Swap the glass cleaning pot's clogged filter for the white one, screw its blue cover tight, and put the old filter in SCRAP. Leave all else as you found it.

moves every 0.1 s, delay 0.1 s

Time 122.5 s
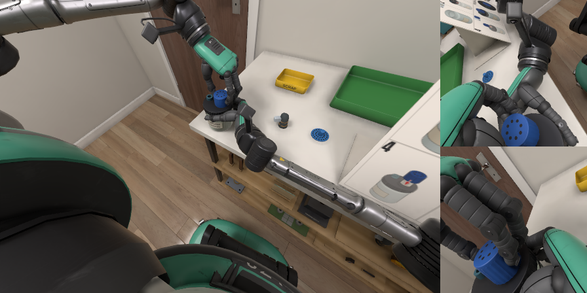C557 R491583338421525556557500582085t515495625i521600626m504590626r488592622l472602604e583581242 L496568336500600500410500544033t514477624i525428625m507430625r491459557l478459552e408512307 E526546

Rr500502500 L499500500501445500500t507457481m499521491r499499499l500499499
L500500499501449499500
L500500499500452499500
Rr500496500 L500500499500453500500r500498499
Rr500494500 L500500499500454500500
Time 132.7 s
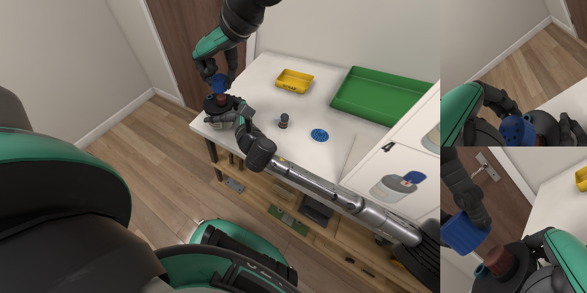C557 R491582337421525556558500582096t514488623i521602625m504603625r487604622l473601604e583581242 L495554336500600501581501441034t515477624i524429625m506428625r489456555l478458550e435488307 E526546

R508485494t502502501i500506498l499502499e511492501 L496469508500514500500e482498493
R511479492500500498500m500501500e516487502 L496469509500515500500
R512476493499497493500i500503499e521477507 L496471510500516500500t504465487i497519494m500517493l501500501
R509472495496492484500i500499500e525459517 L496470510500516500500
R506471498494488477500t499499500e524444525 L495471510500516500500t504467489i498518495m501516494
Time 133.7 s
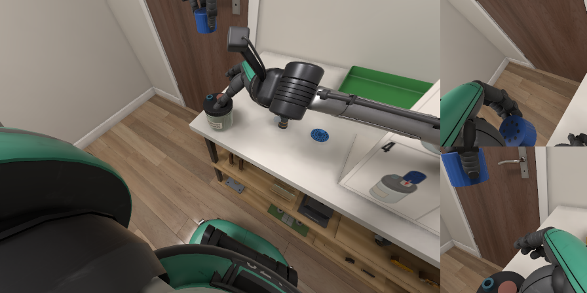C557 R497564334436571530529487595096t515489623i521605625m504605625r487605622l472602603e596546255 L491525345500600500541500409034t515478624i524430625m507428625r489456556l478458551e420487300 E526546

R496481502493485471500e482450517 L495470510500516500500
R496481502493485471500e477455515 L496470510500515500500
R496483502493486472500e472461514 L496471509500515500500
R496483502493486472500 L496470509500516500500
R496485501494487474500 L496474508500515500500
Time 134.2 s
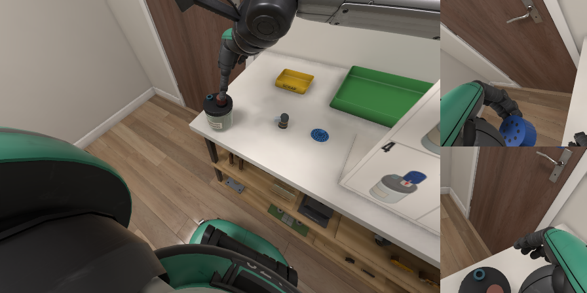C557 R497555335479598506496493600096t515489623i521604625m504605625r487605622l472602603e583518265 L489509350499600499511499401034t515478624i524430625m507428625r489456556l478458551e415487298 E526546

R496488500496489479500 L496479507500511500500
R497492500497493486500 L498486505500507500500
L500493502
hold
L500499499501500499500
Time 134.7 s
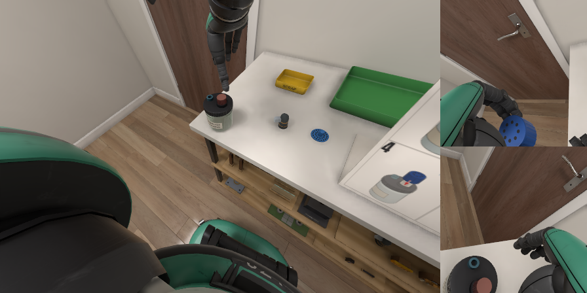C557 R496552335500600500484500599096t515489623i521604625m504605625r487605622l472602603e575512267 L488503353499600499499499400034t515478624i524430625m507428625r489456556l478458551e415487297 E526546

hold
hold
hold
R500503500t500503501i500496501m500498500r500498500l500498501
R499508500t500509501i500490501m500493500r500493500l500494503 Lt505466488
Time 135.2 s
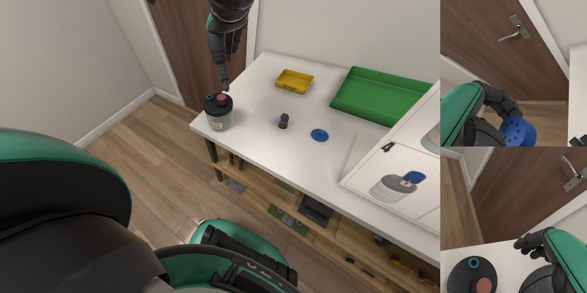C557 R496552335500600500484500599096t515489623i521604625m504605625r487605622l472602603e575512267 L488502353500600500499500400034t515478624i524430625m507428625r489456556l478458551e415487297 E526546

R498512500t500513501i500487500m500488500r500489500l500490505
R497514500t500511500i500490500m500488500r500489500l500489504
R497515499t500510500i500490500m500488500r500489500l500489502
R497516499t500511500i500488500m500488500r500489500l500489501e499502501
R497516500t500512500i500489500m500488500r500489500l500496500e499503501
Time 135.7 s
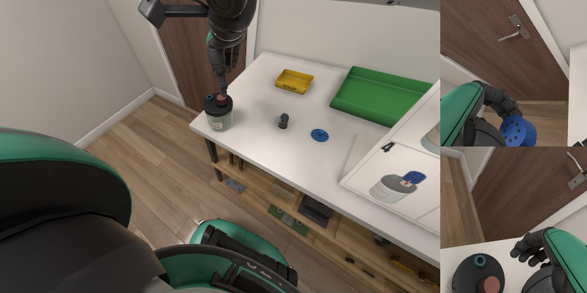C557 R495559335500600500484500599066t515506625i521586626m504588625r487589622l472585609e574515268 L488502353500600500499500400034t516478624i524430625m507428625r489456556l478458551e415487297 E526546

R498514500t500510500i500496500m500494500r500490500l500496500
R499513500t500502500i500496500m500495500r500495500l500497500
R499512500t500502500m500496500r500496500
R499511500t500503499i500496499m500498499
R500510499t501515497i500491498m500496499
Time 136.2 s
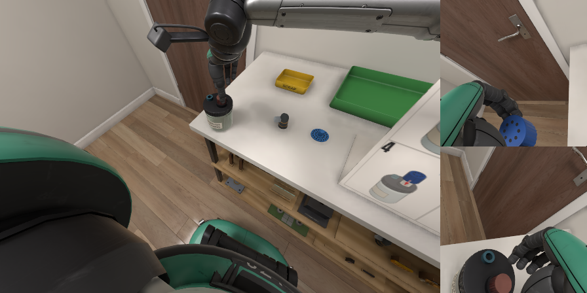C557 R494566335500600500484500599045t515516625i521576626m504576625r487577622l472579609e574517269 L488502353500600500499500400034t516478624i524430625m507428625r489456556l478458551e415487297 E526546

R500510500t500502500i500499500m500499500
R500510500t500497501i500503501m500500501
R500508500
R500506499t500497500
hold
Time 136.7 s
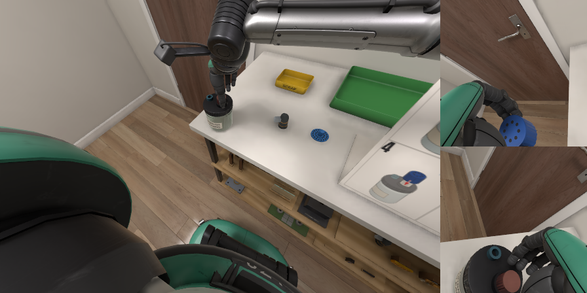C557 R494571335500600500484500599042t515519625i521575626m504576626r487576622l472579609e574520269 L488502353500600500499500400034t516478624i524430625m507428625r489456556l478458551e415487297 E526546

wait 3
Rt500503500i500497500m500497500r500497500l500498500
Rt500508500i500491500m500491500r500491500l500492500
Rt500512500i500487500m500487500r500487500l500489500
Rt500511500i500494500m500494500r500494500l501489500
Rt500503500i500495499m500495499r500495500l501495500
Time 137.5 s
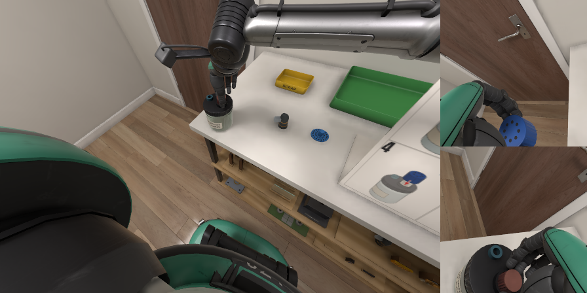C557 R494571335500600500484500599027t515525624i521567626m504567626r487568622l472571609e574520269 L488502353500600500499500400034t516478624i524430625m507428625r489456556l478458551e415487297 E526546

Rt500502499m500499499r500494500l500493500
Rt501508497i500493498m500497499
Rt502516495i500491497m500496498
R500499500
R500496500t502516496i499490498m500495499r500499500l500499500
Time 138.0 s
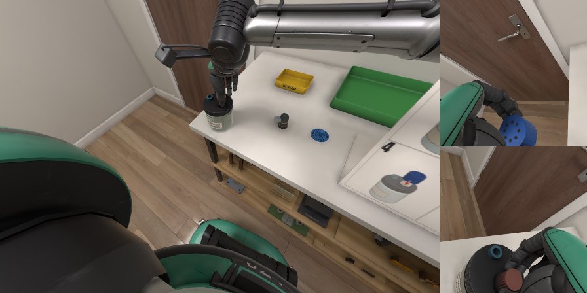C557 R494571335500600500484500599020t515528624i521564625m504564625r487559622l472561609e574520269 L488502353500600500499500400034t516478624i524430625m507428625r489456556l478458551e415487297 E526546

R500491500m500495498
R500486500t501515496i499490497
R501484501500500499500i500489496
R507483504500499498500
R515483509501498497500e505490496
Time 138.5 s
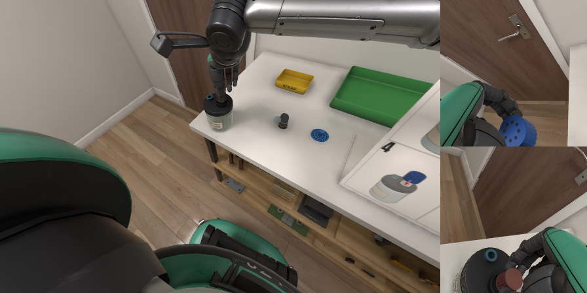C557 R494566335501600500484500599020t515529624i521564625m504563625r487558622l472560609e574518269 L488502353500600500499500400034t516478624i524430625m507428625r489456556l478458551e415487297 E526546

R529491519502496495500e510494495
R540502527502495493500e513501495
R546509531503495492500e514505495
R547509531503494492500
R547508531503494491500
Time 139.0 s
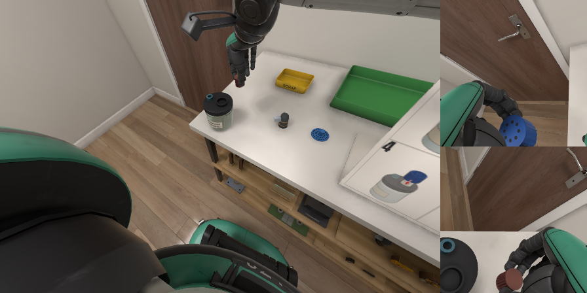C557 R512564347511599504477499597020t515529624i522564625m504563625r487558622l472560609e580517266 L488502352500600500499500400034t516478624i524430625m507428625r489456556l478458551e414487297 E526546

R546509530503494491500 L500500499
R546509531503495491500
R546509531503495492500e504505498
R547509531503494492500
R547508531504494491500
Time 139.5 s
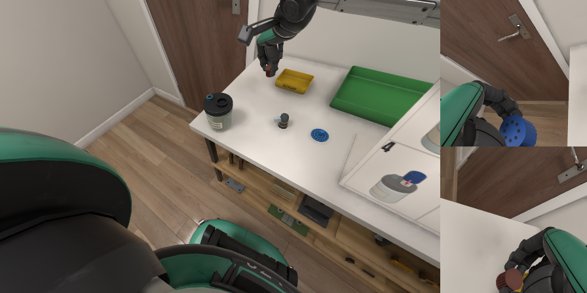C557 R534569362524597509468499595019t515529624i522564625m504563625r487558622l472560609e582521266 L488502353500600500499500400034t516478624i524430625m507428625r489456556l478458551e415487297 E526546

R546509530503494491500
R545510530503494492500
R541513528503495493500
R535517523503496493500
R520518514
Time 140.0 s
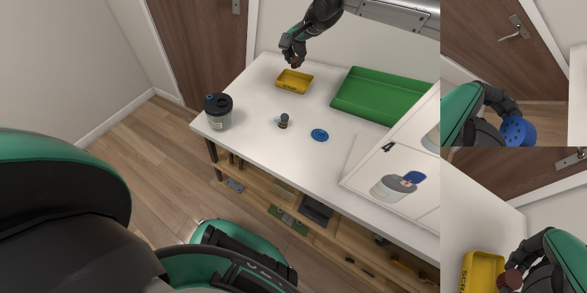C557 R558574377536592517458500591019t515529624i522564625m504563625r487558622l472560609e579527268 L488502353500600500499500400034t516478624i524430625m507428625r489456556l478458551e415487297 E526546

R507516506t503515496m500496499
R499510501
hold
hold
hold
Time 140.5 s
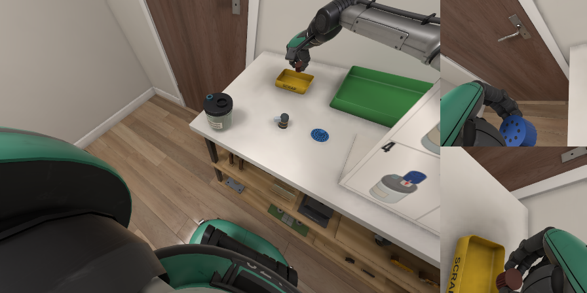C557 R564580381539590519456500590020t515529624i522564625m504563625r487558622l472560609e576531269 L488502353500600500499500400034t516478624i524430625m507428625r489456556l478458551e415487297 E526546

R500500500
R500501499
R497505498
R495510498 Lt502466488i497517495
R495515498e500503500
R496516499
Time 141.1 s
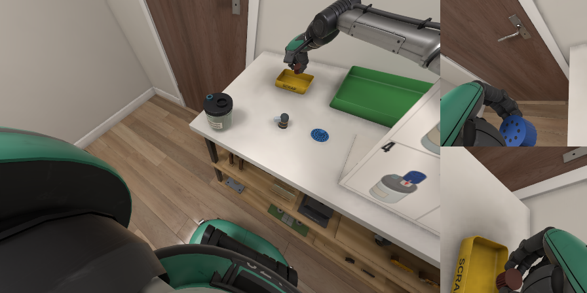C557 R563582381539590519456500590020t515529624i522564625m504563625r487558622l472560609e576532269 L488502353500600500499500400034t516478624i524430625m507428625r489456556l478458551e415487297 E526546

R498516499
R499516500 Lt504465487m498516494
R500513500 Lt504464486i498518495m498517494
R500509500
R500504500 Lt504463486i498519495
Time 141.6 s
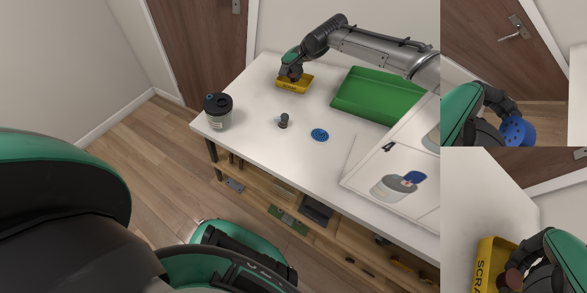C557 R562591380539590519456500590020t515529624i522564625m504563625r487558622l472560609e575535269 L488502352500600500499500400034t516477624i523429625m506428625r489456556l478458551e415487297 E526546

Lt503467488i498518495m501516495
hold
hold
hold
hold
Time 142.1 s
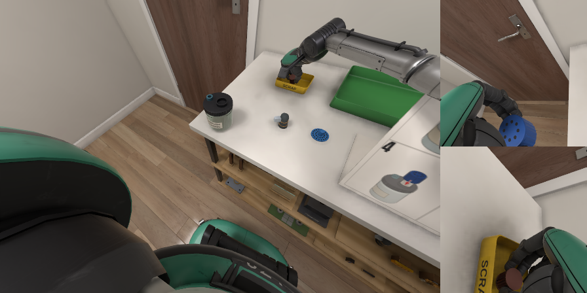C557 R562592380539590519456500590020t515529624i522564625m504563625r487558622l472560609e575536269 L488502352500600500499500400034t516477624i524429625m507428626r489456556l478458551e415487297 E526546

R500499499
hold
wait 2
R499500500
R499502500
R500504500
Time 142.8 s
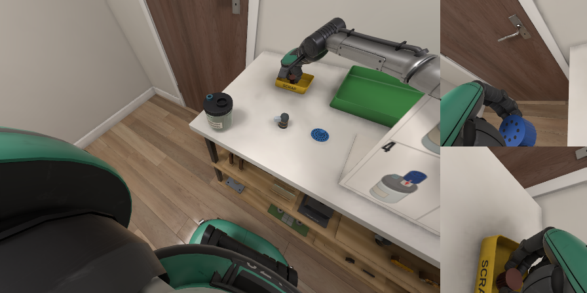C557 R562592380539590519456500590020t515529624i522564625m504563625r487558622l472560609e575536269 L488502352500600500499500400034t516477624i524429625m507428626r489456556l478458551e415487297 E526546

R500505500t501515496i498489497
R500505500
R500505499
R500500500
R500499500
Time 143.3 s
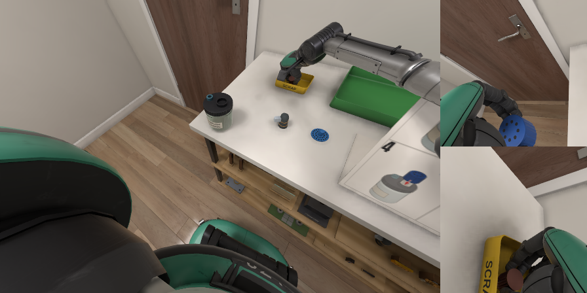C557 R562594381539590519456500590020t514529624i520564626m504564625r487558622l472560609e575537269 L488502352500600500499500400034t516477624i524429625m507428626r489456556l478458551e415487297 E526546

hold
hold
hold
hold
Rt502514496i500490497
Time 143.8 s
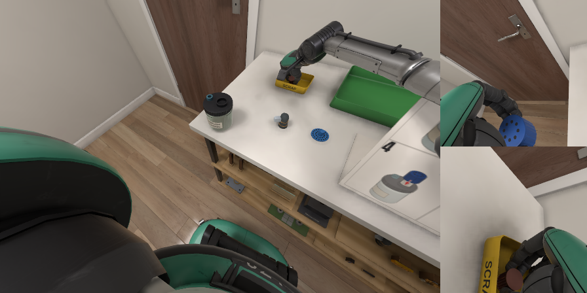C557 R562593380539590519456500590020t514529624i520564626m504564625r487558622l472560609e575536269 L488502352500600500499500400034t516477624i524429625m507428626r489456556l478458551e415487297 E526546

Rt501507498i500495498m501498499
R500499499t500499500i499500500m500501500
Ri500501500r500501500l500501500
R500498500t500499500i500502500m500502500r500502500l500502500
R500494500t500498500i500502500m500502500r500503500l500503500
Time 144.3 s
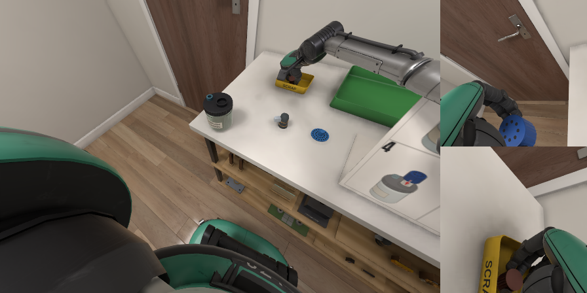C557 R562593380539590519456500590023t514527624i520566626m504565625r487559622l472561609e575536269 L488502352500600500499500400034t516477624i524429625m507428626r489456556l478458551e415487297 E526546

R500488500t500497500i500503500m500503500r500504500l500504500
R500480499t501492500i500508500m500509500r500510500l500513500
R500474499500499500500t501492500i501509500m500509500r500515500l500514500
R502467498i501506500r500511500l501511500
R504461496r500506500
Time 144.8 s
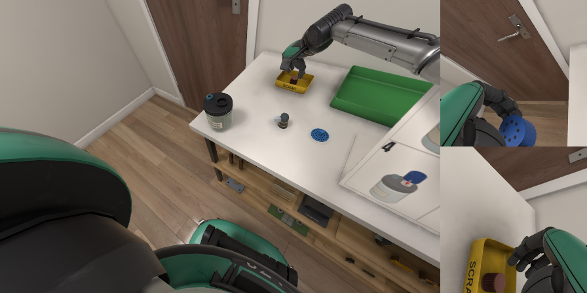C557 R562583380539590519455500589042t515518624i521575626m504575625r487574622l472577610e577532269 L488502352500600500499500400034t516477624i524429625m507428626r489456556l478458551e415487297 E526546

R507454492499499501500
R510449489499499502500e515475491
R513447487499498502500e515473491
R513446486498498502500
R515449484497498503500
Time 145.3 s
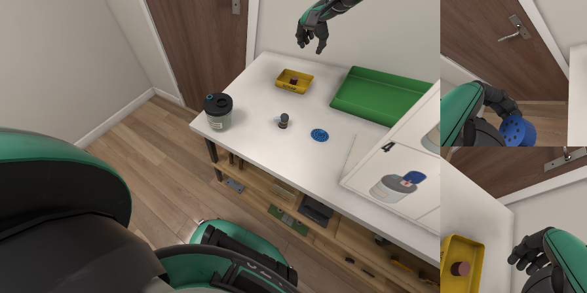C557 R567557375537591519453500588043t515517624i521576626m504576625r487576622l473578610e584520264 L488502353500600500499500400034t516477624i524429625m507428626r489456556l478458551e415487297 E526546

R519452481497498503500
R525458476497497504500
R530465470497496505500
R536476465496496506500
R539485462495496506500e531499471
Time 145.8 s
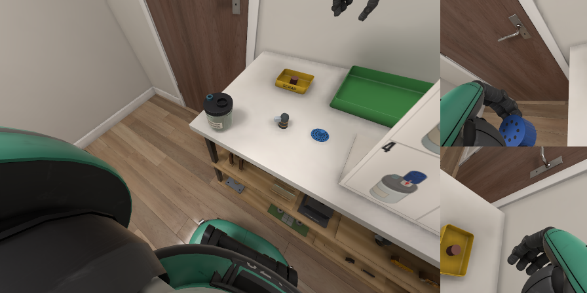C557 R580538362529594517448501585043t515517624i521576626m504576625r487576622l473578610e595514255 L488502352500600500499500400034t516477624i524429625m507428626r489456556l478458551e415487297 E526546

R540494461495496506500e530501471 Lt504468489m499517494
R540498461495495506500e527505472
R541500461495495507500e524508473
R541501460495495507500e522508472
R541502460495495507500e519507473
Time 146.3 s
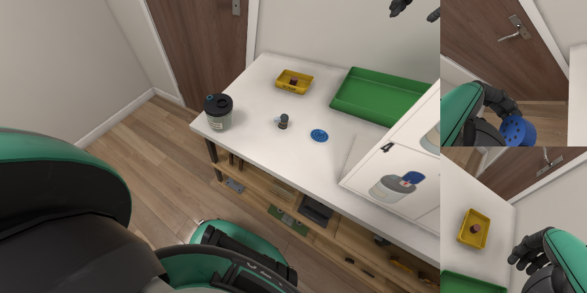C557 R598536344518598512442501581043t515517624i521576626m504576625r487576622l473578610e607516243 L488503353500600500499500400034t516477624i524429625m506428626r489456556l478458551e415487297 E526546

R541501461495495506500
R541501461495495506500
R540505460494495506500
R539511462495495507500
R537517465495496506500
